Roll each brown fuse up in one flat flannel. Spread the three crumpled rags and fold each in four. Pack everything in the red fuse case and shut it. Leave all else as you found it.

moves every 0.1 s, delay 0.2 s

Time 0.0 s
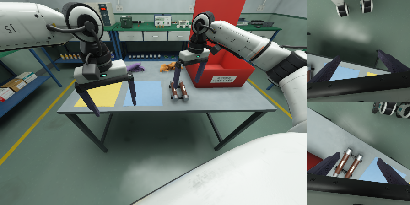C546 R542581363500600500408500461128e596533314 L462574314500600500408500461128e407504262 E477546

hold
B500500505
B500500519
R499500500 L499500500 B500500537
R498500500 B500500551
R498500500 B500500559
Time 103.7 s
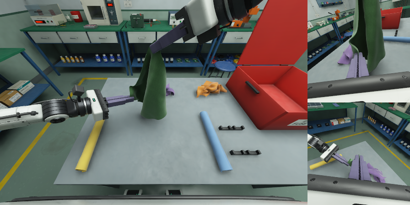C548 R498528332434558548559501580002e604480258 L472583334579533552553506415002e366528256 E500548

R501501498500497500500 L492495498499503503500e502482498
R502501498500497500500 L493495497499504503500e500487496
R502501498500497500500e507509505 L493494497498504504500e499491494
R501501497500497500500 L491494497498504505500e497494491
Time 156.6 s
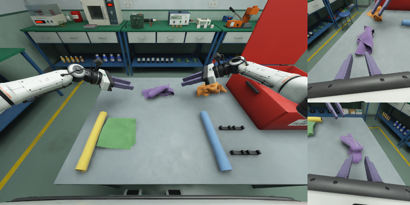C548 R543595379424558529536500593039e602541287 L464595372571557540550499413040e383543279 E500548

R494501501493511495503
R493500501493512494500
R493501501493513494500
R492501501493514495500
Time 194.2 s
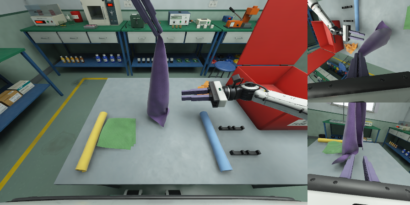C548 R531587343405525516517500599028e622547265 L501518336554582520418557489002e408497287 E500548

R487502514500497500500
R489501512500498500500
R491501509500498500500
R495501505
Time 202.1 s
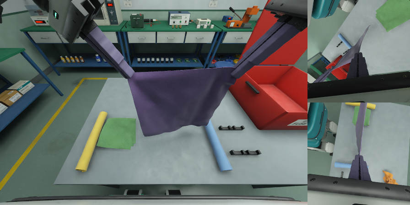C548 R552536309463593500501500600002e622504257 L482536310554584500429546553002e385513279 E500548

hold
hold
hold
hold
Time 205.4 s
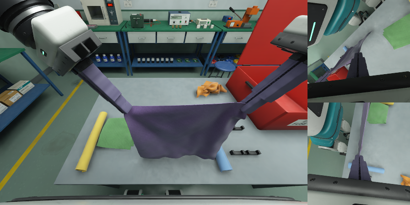C548 R552547287465593490497510599002e628511248 L482547287550586490427548549002e380515275 E500548

R501512510 L500512511499499500500
R501511517 L500511518499498501500
R500512522 L500512522499497501500
R500515524 L500515524499497500500
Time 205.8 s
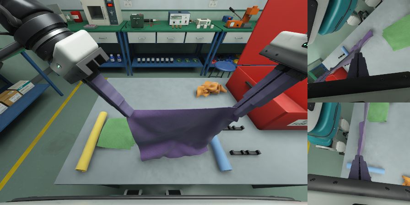C548 R552553291465593490497510599002e628513250 L482553291550586489426549547002e381518276 E500548

R500518525e494498512 L500518524498497500500
R500522527 L499522526498496501500e505506506
R500525529 L500525528498495501500
R500527530 L500526530498494500500
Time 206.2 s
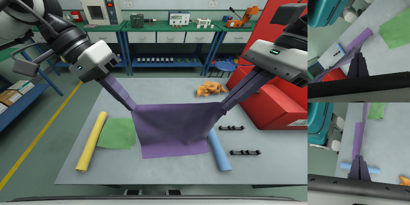C548 R552561302465593489497510599002e626512256 L482561302549586488424549541002e383521279 E500548

R500528531 L500528531498494501500
R500529531 L500529532497494501500
R500529532 L500528532497494501500
R500530533e487505521 L500529533497494501500
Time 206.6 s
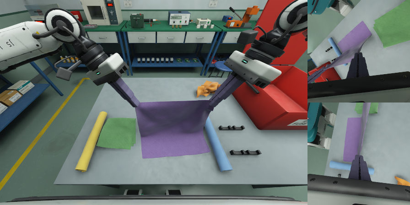C548 R552573315465593489497511599002e622515264 L482573316549586488420550533002e386527283 E500548

R500530534e484504523 L500530535498494501500
R500531536 L500532536497493501500
R500533538 L500533537497493501500
R500533538 L500533537497493501500
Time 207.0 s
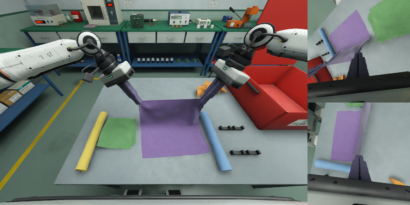C548 R552587331465593489497511599002e615518275 L482587331549586488417551522002e393533289 E500548

R500531536 L500531536498493501500e522511512
R500528533 L500528533498494500500e523511511
R500526530 L500525531498494500500e523511509
R500523527503501499500 L500523527500494501500e521509509
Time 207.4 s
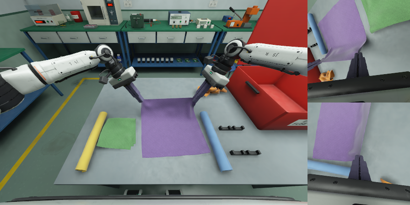C548 R552601346465593489497511599002e604525286 L482601347550586488415551512002e404539294 E500548

R500520525504502499500 L500521525502494501500
R500518523506502500500 L500518523504494501500
R500518522508502500500 L500517522506493500500
R501516520509503500500 L500516519507492500500
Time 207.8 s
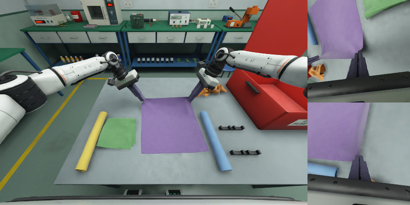C548 R552611357466594494498506600002e597531291 L482610358550586494414550506002e412543297 E500548

R501514518509504500500 L499515517507493500500
R500512515508503500500 L499512515506494500500
R500509511506502500500 L500510512504495500500
R500505506 L500505506503497500500
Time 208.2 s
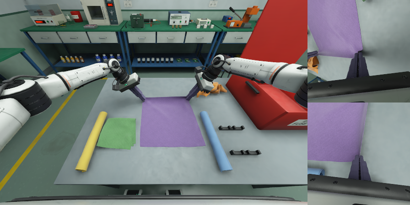C548 R552617365466594507503493600002e597535291 L482616365550586507413550502002e412546296 E500548

R501502502501501500500 L499501502
R500500500
hold
R501499499 L500499499
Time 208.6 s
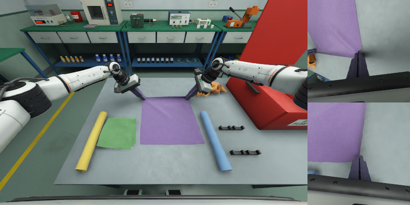C548 R552619367466593510504490599002e597535291 L482618367550586511414550501002e411547296 E500548

R500493494 L500493493
R500485487 L500487487500501501500
R501479483 L500481482
R501477480 L500479480500502500500
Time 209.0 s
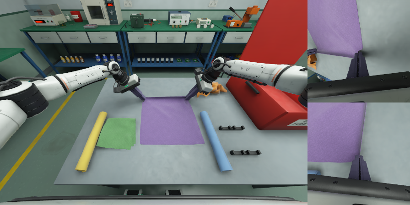C548 R552615364466593511504490599002e600533289 L482615364550586511413550501002e408545295 E500548

R500477479e517482486 L499479479501502500500
R500477479 L499480478501503500500
R500479479 L500480479501504501500
R501482479 L500482479502505501500
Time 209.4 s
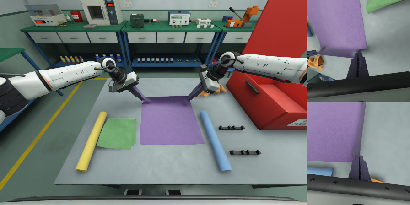C548 R552605355466593511504490599002e608526282 L482606355550586511413549505002e399540292 E500548

R503483479499499500500 L500482479503508502500
R504482479499498500500 L501482478504510504500
R504483479 L501482479504512505500
R505485479499499500500e507496492 L500484478504514505500e496485498
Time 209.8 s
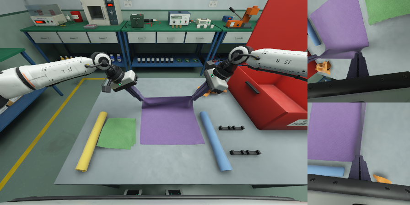C548 R553597346466593510503490599002e615522276 L482598346548587510413546517002e394535289 E500548

R505488479498498500500e510494486 L500486478505515505500
R504491478 L500490478506514506500
R503495478500499500500 L500495478506514506500
R502499478 L499499478505514506500
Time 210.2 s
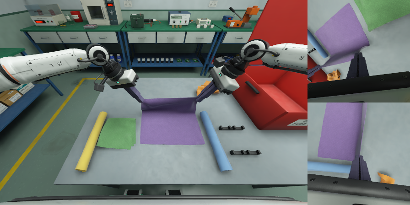C548 R554592336466594508501492600002e620519269 L483591336543590508416537539002e392529288 E500548

R501504478501499500500 L499504478505514507500
R501507478502499500500 L499508477506515508500
R502510478503500500500 L499511476507515508500
R502512478504500499500 L499513477507515508500
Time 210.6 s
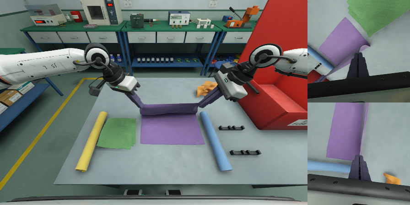C548 R554593326465593510500489599002e625521261 L483592326536593507424525560002e392528287 E500548

R502513478505500499500 L499515478506514508500
R501514479504500500500 L499515478505513507500
R501515481503500500500 L498515479504511505500
R501515482503500500500 L498515481503509504500
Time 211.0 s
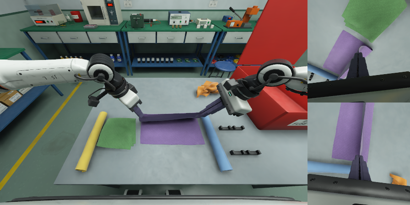C548 R555598317466592516500483598002e629525252 L483598316528595510436511576002e392528288 E500548

R501516482503500500500 L499516481502507503500
R502518483503500500500 L499518481502506502500
R502520483 L499518482502505501500e498506499
R501520484502500499500 L499519483502504501500e499505500
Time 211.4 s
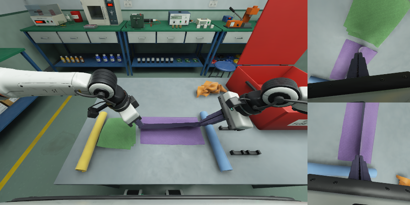C548 R554605309465591521500478598002e632529245 L483604308526596512445505584002e392530287 E500548

R501520485502500499500 L499518484502504501500
R501519486502500500500 L499517485502503501500
R502517488 L499515488501502501500
R502513491501500500500 L499512491501502501500
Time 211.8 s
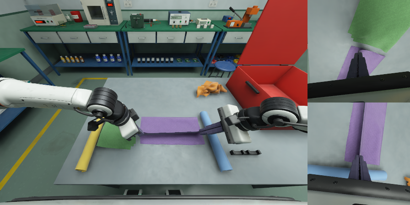C548 R554613302465591523500475597002e633531240 L483612301526595514450502587002e391533287 E500548

L499507495
R501503499
hold
hold
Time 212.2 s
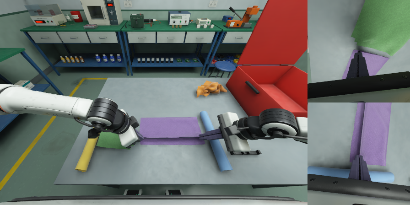C548 R554616300465590524500474597002e634533239 L483615298527595514452500588002e391535287 E500548

R501501499500500499510 L500501499500500501510
R500501498500500499519 L501501498500500501519
R500501498 L501501498
R500500498500500500526 L501501498500500500521
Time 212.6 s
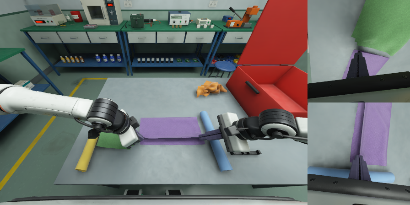C548 R554617299466591524500474597002e634533239 L483615298526596514452500588007e392535288 E500548

R500500497 L501500498
R500499497 L501499498
R501495497499500500500 L500496498
R503491497498499500500 L498493497
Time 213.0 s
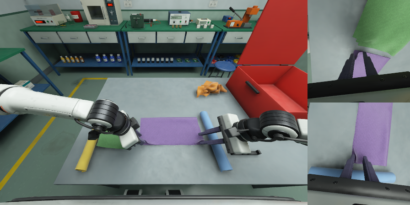C548 R554617298466591524500474597028e634533238 L483615297526596514452500588028e392535288 E500548

R504487497497499500500 L497489497
R505484497496499500500 L496486498
R505483498496498500500 L495485499
R504484498496498500500 L495485499
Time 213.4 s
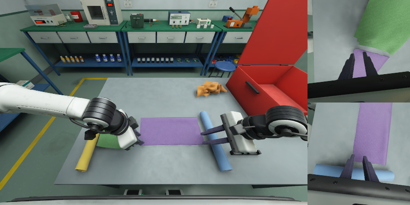C548 R556611297465592520499478598028e634532235 L482610296526596514452500588028e390532287 E500548

R503488499496499500500 L495486499
R502493500497499500505 L495489499
R500497500497500500500 L495491501499499500500
R499500501497502499510 L495492501499498499500
